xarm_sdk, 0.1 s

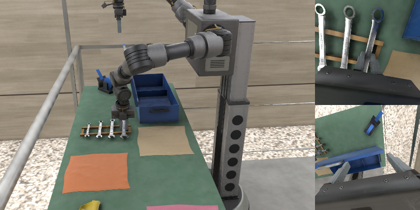R 498 -353 418, 0 0 -100, 0 -100 0, 110. L 500 162 22, 0 -15 -99, -100 3 0, 17. Base. Camera 497 1580 786, -11 -90 -41, -99 12 0
right.set_servo_cartesian([498.5, -353.1, 418.2, -180.0, 0.0, 0.0])
right.set_gripper_position(850)
left.set_servo_cartesian([499.9, 161.7, 21.9, -179.9, -8.4, -91.6])
left.set_gripper_position(133)
base.move(0.0, 0.0, 0.0)

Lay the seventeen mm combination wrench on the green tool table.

right.set_servo_cartesian([498.4, -353.3, 418.3, -180.0, 0.0, 0.0])
left.set_servo_cartesian([499.8, 163.8, 33.5, -179.7, -8.0, -91.6])
left.set_gripper_position(0)
